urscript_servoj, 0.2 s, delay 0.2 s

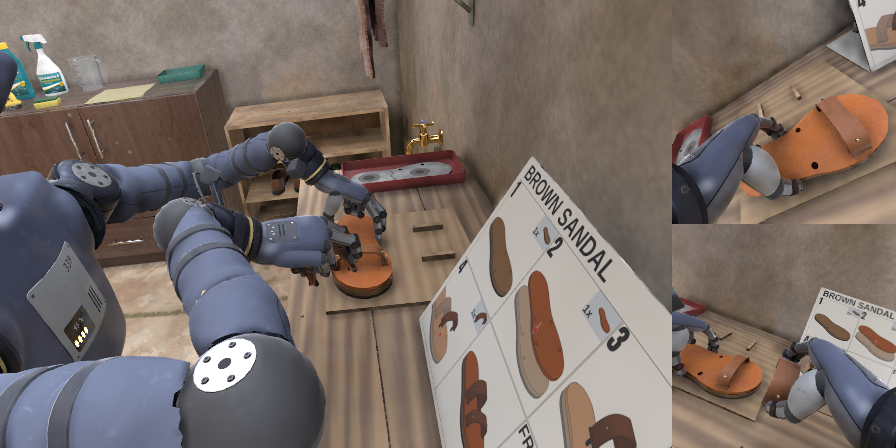R joints 100 19 -90 130 -140 93 -58, 455 58 123, 33 37 -87, 95 -11 31, 61, tips 15 9 124, 24 85 125, 6 85 125, -10 43 55, -22 42 50. L joints 47 59 -34 118 61 -81 41, 522 258 35, -2 -15 -99, -100 9 1, 71, tips 15 -6 124, 23 -92 125, 6 -93 125, -10 -42 56, -22 -42 51. Torso joints 446. Camera 441 -524 518, 5 87 -50, 98 -13 -12
servoj([1.7444, 0.3287, -1.5733, 2.2669, -2.4408, 1.6175, -1.0054]) # right
rq_move(93) # right
set_thumb([0.015, 0.009, 0.124]) # right
set_index([0.024, 0.085, 0.125]) # right
set_middle([0.006, 0.085, 0.125]) # right
set_ring([-0.010, 0.043, 0.055]) # right
set_little([-0.022, 0.042, 0.050]) # right
servoj([0.8143, 1.0342, -0.5998, 2.0602, 1.0614, -1.4059, 0.7201]) # left
rq_move(66) # left
set_thumb([0.015, -0.006, 0.124]) # left
set_index([0.023, -0.092, 0.125]) # left
set_middle([0.006, -0.093, 0.125]) # left
set_ring([-0.010, -0.042, 0.056]) # left
set_little([-0.022, -0.042, 0.051]) # left
set_torso([0.446])

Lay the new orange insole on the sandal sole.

rq_move(132) # right
set_thumb([0.019, 0.047, 0.116]) # right
set_index([0.023, 0.065, 0.123]) # right
set_middle([0.006, 0.067, 0.121]) # right
set_ring([-0.010, 0.044, 0.055]) # right
servoj([0.8157, 1.0341, -0.5993, 2.0606, 1.0639, -1.4090, 0.7209]) # left
rq_move(51) # left
set_thumb([0.015, -0.003, 0.124]) # left
set_index([0.023, -0.095, 0.125]) # left
set_middle([0.006, -0.096, 0.125]) # left
set_little([-0.021, -0.042, 0.051]) # left
